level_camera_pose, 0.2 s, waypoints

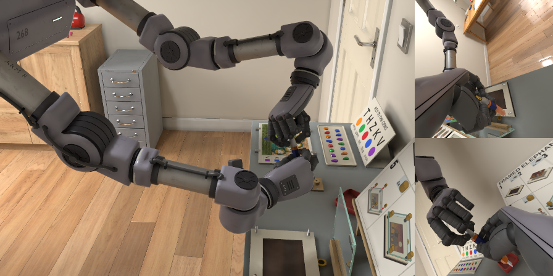R 189 519 835, 28 19 94, 90 -40 -18, 8, tips 15 34 124, 21 58 125, 5 57 125, -12 43 56, -28 40 51. L 183 497 845, 27 91 -32, 91 -12 40, 4, tips 15 -32 108, 22 -59 109, 5 -44 69, -11 -40 61, -27 -38 55. Base. Camera 712, -1 49 87, 100 3 0
R547630459528519594590460482008t500500500i500500500m500500500r500500500l500500500 L546624461527591468591488540004t500500500i500500500m500500500r500500500l500500500 B500500500

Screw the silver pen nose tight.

R547630459528519594590460481000t504536482i499484494m500481489r500499500 L546624462526591468564509576006t500500499i500498500
